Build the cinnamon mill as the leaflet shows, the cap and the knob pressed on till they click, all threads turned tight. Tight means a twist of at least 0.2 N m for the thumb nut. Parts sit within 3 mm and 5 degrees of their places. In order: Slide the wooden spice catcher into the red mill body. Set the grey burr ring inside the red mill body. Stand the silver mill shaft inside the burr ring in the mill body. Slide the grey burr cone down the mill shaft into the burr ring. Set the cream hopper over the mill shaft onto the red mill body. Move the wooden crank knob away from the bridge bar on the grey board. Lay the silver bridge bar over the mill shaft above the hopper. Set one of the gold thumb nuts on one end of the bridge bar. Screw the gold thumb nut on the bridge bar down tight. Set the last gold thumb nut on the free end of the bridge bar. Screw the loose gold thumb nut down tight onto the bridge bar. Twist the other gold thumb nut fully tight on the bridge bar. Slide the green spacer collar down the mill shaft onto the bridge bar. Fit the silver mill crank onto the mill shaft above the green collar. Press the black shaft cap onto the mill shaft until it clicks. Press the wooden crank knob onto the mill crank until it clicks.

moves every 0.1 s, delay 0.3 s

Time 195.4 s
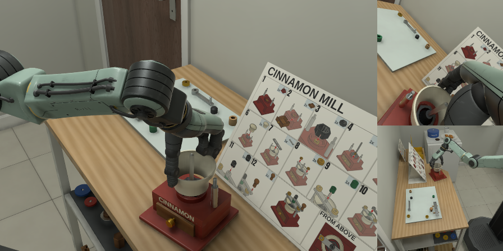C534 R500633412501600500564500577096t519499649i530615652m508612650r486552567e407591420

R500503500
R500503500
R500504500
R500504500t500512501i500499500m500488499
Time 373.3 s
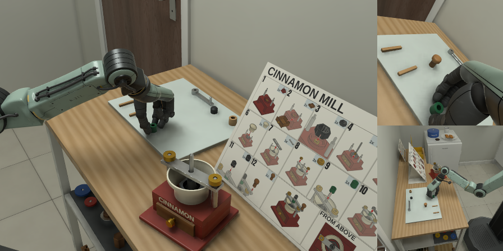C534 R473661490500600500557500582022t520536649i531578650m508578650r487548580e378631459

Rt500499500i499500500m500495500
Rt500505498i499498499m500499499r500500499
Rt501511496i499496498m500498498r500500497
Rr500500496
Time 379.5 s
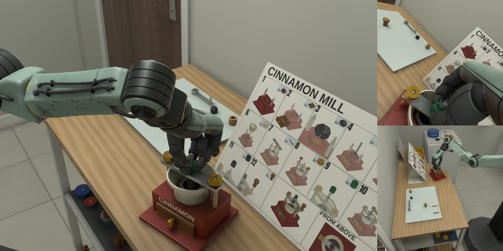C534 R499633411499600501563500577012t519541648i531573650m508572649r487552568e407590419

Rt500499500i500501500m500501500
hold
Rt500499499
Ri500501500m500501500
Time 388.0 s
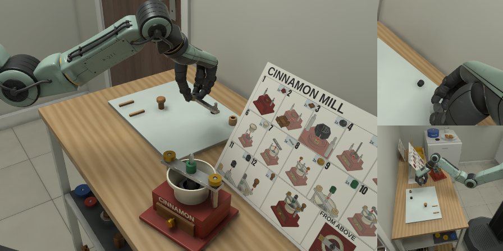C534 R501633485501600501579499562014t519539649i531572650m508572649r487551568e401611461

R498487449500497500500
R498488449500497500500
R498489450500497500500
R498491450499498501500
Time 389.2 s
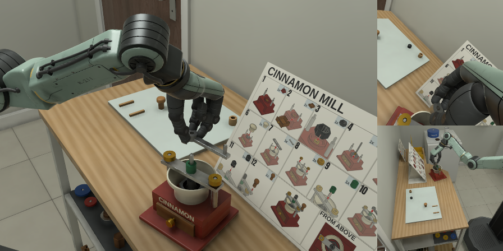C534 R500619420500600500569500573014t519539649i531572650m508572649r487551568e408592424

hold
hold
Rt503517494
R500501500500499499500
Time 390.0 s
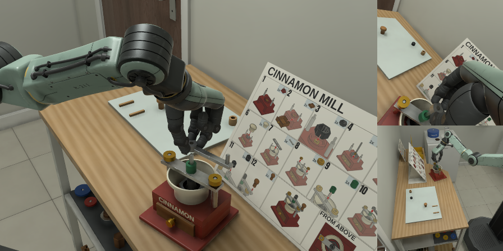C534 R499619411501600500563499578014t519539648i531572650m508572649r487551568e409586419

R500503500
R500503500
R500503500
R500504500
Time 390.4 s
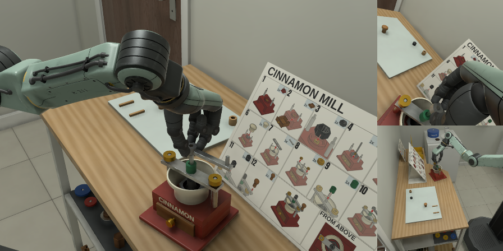C534 R499621411503600500562498578014t519539648i531572650m508572649r487551568e408588419

R500504500
R500505500
R500505500
R499505500500501500500
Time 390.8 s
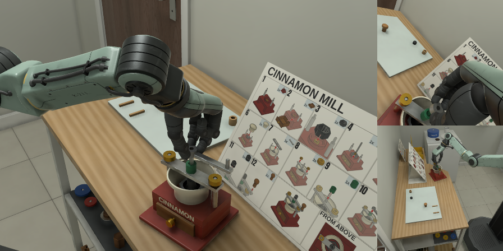C534 R499622411503600500562498578014t519539648i531572650m508572649r487551568e408588419

R499505500
R500506501500502500500
R500506501
R500505500500501500500
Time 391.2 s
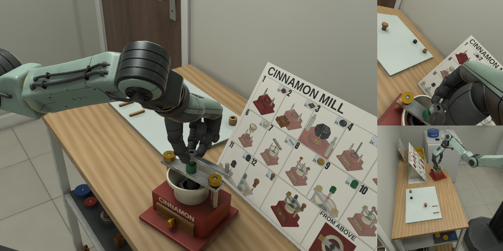C534 R499625411503600500563498578014t519539648i531572650m508572649r487551568e407589419

R500504500500502499500
R500503500
Rt504516496i497488496
R500500500
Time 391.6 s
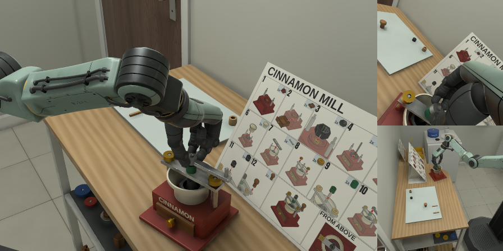C534 R499627411503600500565498576014t519539648i531572650m508572649r487551568e406591420

hold
hold
Rt502516495i498489496m500496498
Rt501507498i499495498m500498499
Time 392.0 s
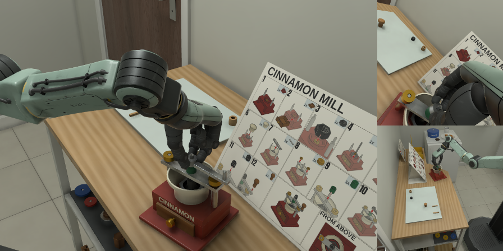C534 R499628411504600500565497576014t520538649i531572650m508571649r487551568e406592420

Rt500499500i501500500m500501500
Ri500501500
hold
Rt500499500i499501500m500501500
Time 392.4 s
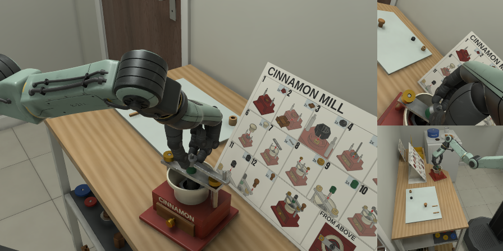C534 R499628411504600500565497576015t520538649i531572650m508571649r487551568e406592420

Rt500498500i500502500m500502500
Rt500494500i500507500m500506500r500499502
Ri500507500m500507501r500498506
Rt500498500r500499506
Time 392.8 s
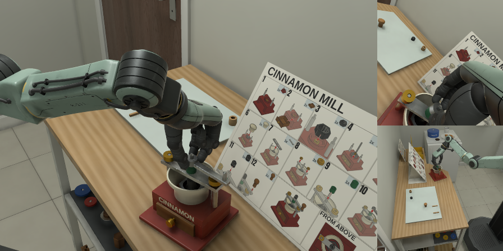C534 R499628411504600500565497576019t520536649i530574650m508573649r487551568e406592420

Ri500501500r500499507
Rr500499506
Rm501501500r500499505
hold
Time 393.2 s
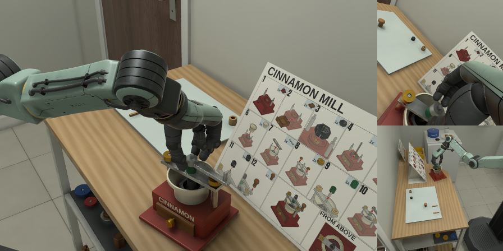C534 R499628411504600500565497576030t520531649i531581650m508580650r487550573e406592420

hold
R499494500
R500486501
R501480508500502501500
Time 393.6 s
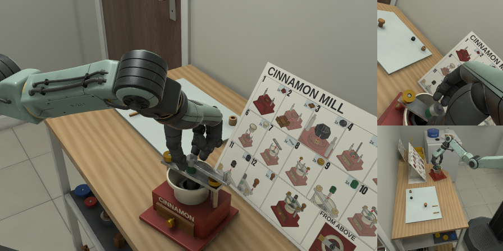C534 R499628411504600500565497576030t520532649i531581650m508581650r487548579e406592420

R503478519500505502500
R506488532500507502500
R508502542500508501500
R509510547500506501500
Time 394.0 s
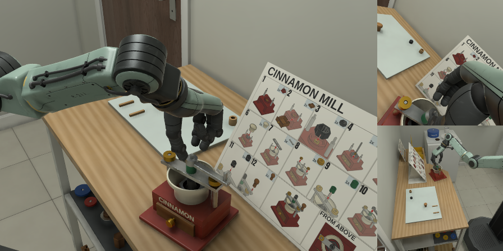C534 R500621414503600500567498574030t520532649i531581650m509581650r487548579e407591420

R509510548
R508509548500501500500
R508509547500502500500
R509509548
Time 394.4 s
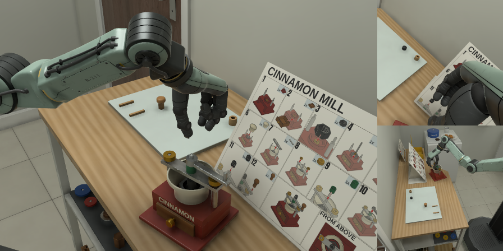C534 R503622433501600500574499567030t520532649i531581650m509581650r487548579e407597430

R509509548500501500500
R508510547500502500500
R508510547
R508510547500501500500
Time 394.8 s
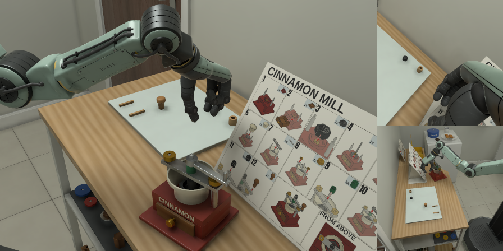C534 R507626454500600500575500566030t520532649i531581650m509581650r487548580e408600442

R508510547
R509511547
R509512547501501499500
R508512547
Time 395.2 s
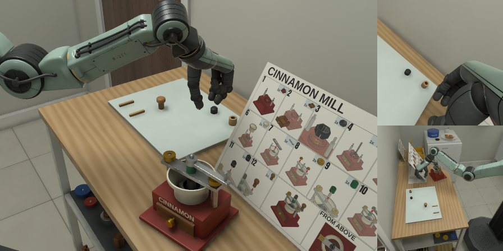C534 R510631475500600499577501564030t520532649i531581650m509581650r487548580e409601454

R508512547
R508512544500501500500
R508512541
R506509533
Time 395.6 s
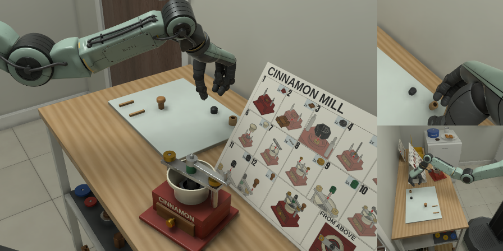C534 R514636497500600500577500563030t520532649i531581650m509581650r487548580e410599464

R504506522
R502502511
R501500504
hold
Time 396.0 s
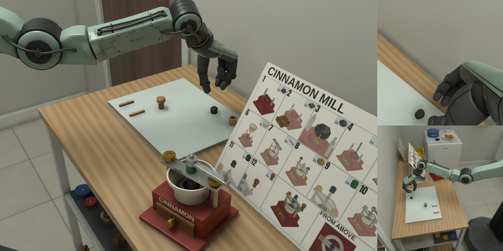C534 R516641513499600500578501563030t520532649i531581650m509581650r487548580e412594474

hold
R500507499
R500514499
R500523499
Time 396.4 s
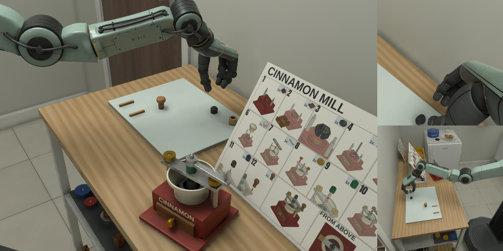C534 R517642515500600500578500563030t520532649i531581650m509581650r487548580e413592475

R500529499
R500531500
R500528500500500499500
R500522500
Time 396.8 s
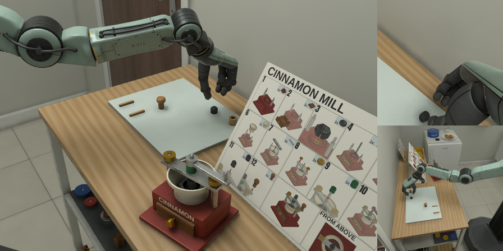C534 R517648515499600500578500563030t520532649i531581650m509581650r487548580e412593475

R500514500
R500506500
hold
hold
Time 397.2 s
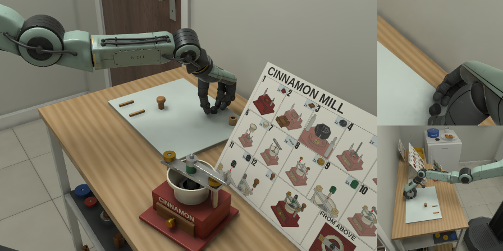C534 R517661515500600500578500563030t520532649i531581650m509581650r487548580e413592475

Rt500504500i500495500m500496500
Rt500505500i500494500m500494500
Rt500505500i500493500m500494500
Rt500505500i500493500m500494500
Rt500505500i500493500m500494500
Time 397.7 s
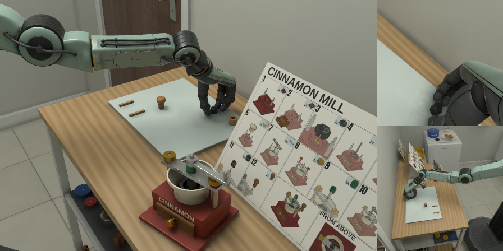C534 R517661515500600500578500563028t520532649i531580650m509580650r487548580e413592475

Rt500502500m500494500
Rt500500499i500499499m500494499
Rt500507498i499495498m499498498
Rt501513497i499494498m499498498r500500497
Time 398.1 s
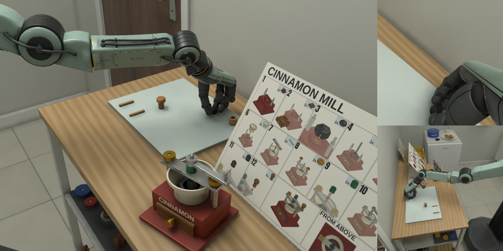C534 R517661515500600500578500563016t520537649i531572651m509572650r487548580e413592475

Rt501517496i499492498m499496498r500500496
R500496500m500495498
R500488500r500500497
R499481492i498491497m500494497r500500497
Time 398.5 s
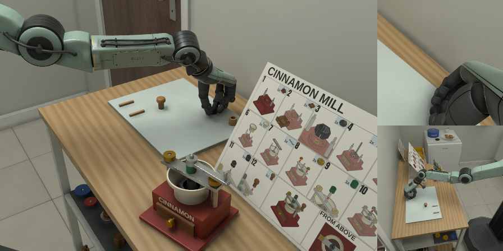C534 R517661515500600500578500563014t519537649i531570650m508570650r487548579e413592475

R496478477r500500497
R493479464500501500500r500501497
R492481457t502514496r500501497
R492482454
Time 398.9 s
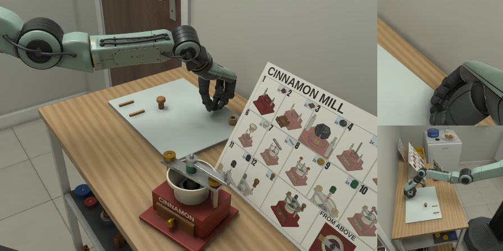C534 R517657513500600500578500563012t519539649i532570651m508570650r487549574e412595474

R492482453500501501500t503514496r500501497
R491482453
R491482452
R492482453r500502499
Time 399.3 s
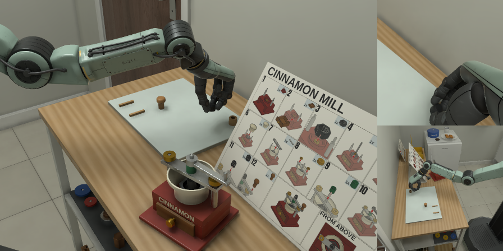C534 R514648495501600500578499562012t519539649i532570651m508570650r487550570e407603465

R492482453500501501500
R492482453
R492482453
R491482453
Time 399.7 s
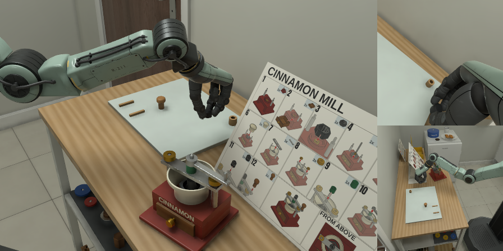C534 R510640475501600500579499561012t519539649i532570651m508570649r487551568e406606455

R491482453500501501500
R492482453
R492482454500501500500
R492482454
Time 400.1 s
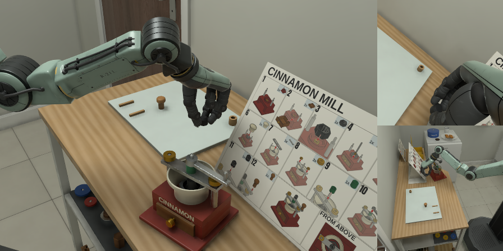C534 R506632453500600500580499561012t520539649i532570651m508570649r487552567e405604444

R491482454
R491483455499501501500
R492483457
R494488466
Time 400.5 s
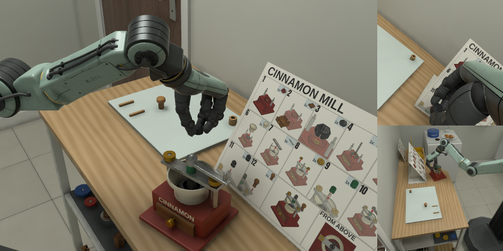C534 R503625435501600500581499559012t520539649i532570651m508570649r487552567e406601433

R497498479
R498505491
hold
R500500500i497490496m500495498
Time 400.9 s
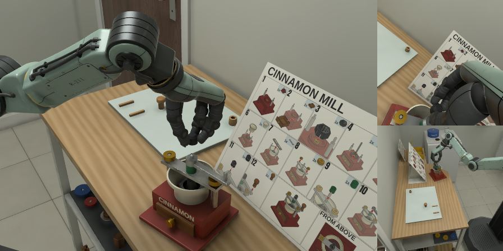C534 R500618415500600500581500559012t519539649i532570651m508570649r487552567e406594423

hold
hold
R500501500501500500500
R501503500502500501500
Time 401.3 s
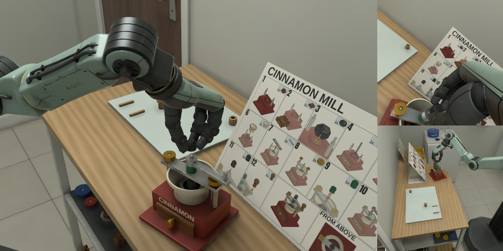C534 R499618411500600500581500559012t519538649i531570651m508570649r487552567e405594422

R501504499502500501500
R501504499503500501500
R500504500
R500503500
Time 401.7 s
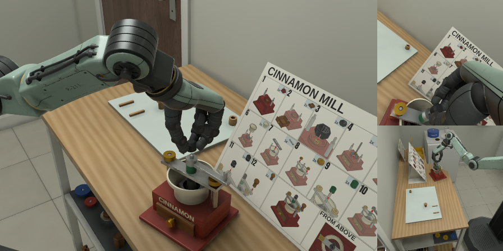C534 R500619411499600501581500559012t519538649i531570650m508570650r487552567e406594421

R500504501
R500504501
R500504500
R500503500
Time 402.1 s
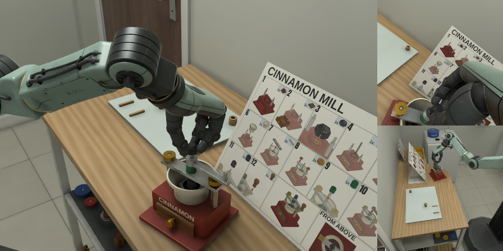C534 R500621411498600504581499559012t519538649i531570650m508570650r487552567e406593420

R499504500
R499505500
R500504500
R500502500
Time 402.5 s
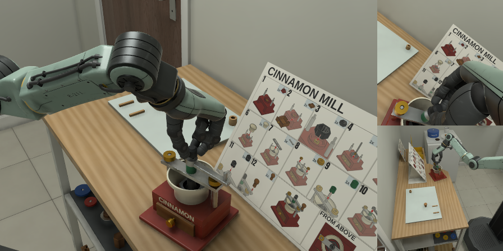C534 R500622411498600504581499559012t519538649i531570650m508570650r487552567e405594421

hold
hold
R500504501t503517495i498489497m499494498r500499500
R500507501t504526491i497485495m499490496r500499501
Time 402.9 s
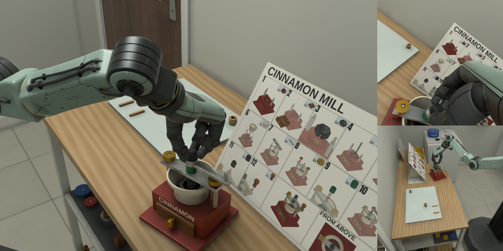C534 R500624411498600504581499559012t519538649i531570650m508570649r487552567e405594421

R499509500t504529489i497483493m499489495
R500511500i497483493
R500511500r500500499
hold
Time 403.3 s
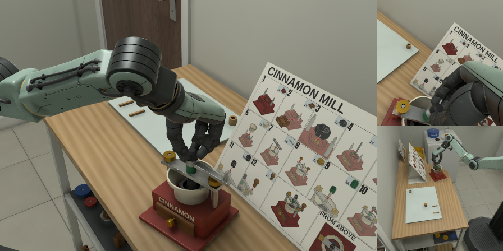C534 R500624411499600504581499559011t520539649i531570651m508569649r487551568e405595421

hold
hold
hold
R500507500t504524492i497485495m500491496
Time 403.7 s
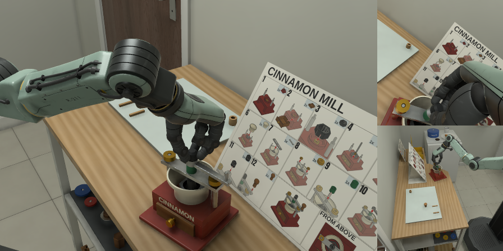C534 R500625411499600504581499559011t519540648i531570650m507569649r487551568e405595421

R500505500t502510497i499494498m500496498
R500502501t500499500i500500499m499500500
R499499501i500501500m500501500
R499496500500500501500
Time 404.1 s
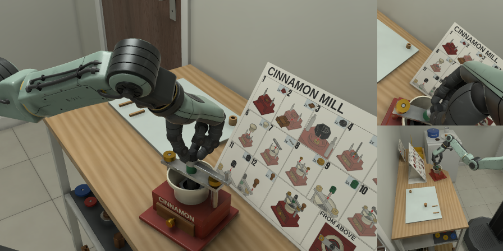C534 R500625411499600504581499559011t519540648i531570650m508569649r487551567e405595421

R499492502t500500499i500501500m500501500
R497486514500501500500t500499500i499501500m500502500
R495484528500502500500t500495500i499507500m500507500r500499502
R492494540500502500500t500492500i500510499m501510500r500499506
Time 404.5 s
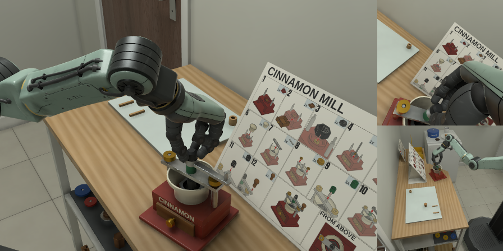C534 R500624411497600504581500558015t519537649i532572651m507571650r487551567e405595421

R491504548500502500500t500492500i500509499m501510500r500498509
R490509550499502500500t500496500r500498508
R490509549499502500500r500499506
R490509549500502500500
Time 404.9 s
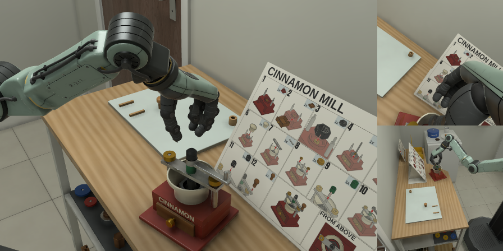C534 R497619422498600504582499557026t519533648i531579650m508578650r487550570e404600427

R490509550500502500500
R490509550500503500500
R490509550500503500500
R490509550500502500500t501500500
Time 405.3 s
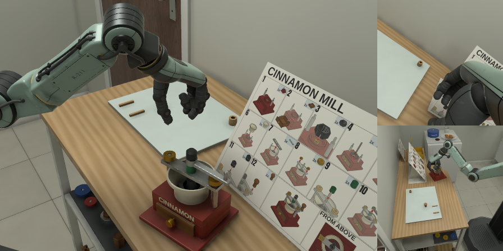C534 R493623444499600503584500554036t519528648i531583650m508584650r487548579e399611440

R491508550500502500500
R491508550500502500500
R490509549499502500500
R490509549499502500500
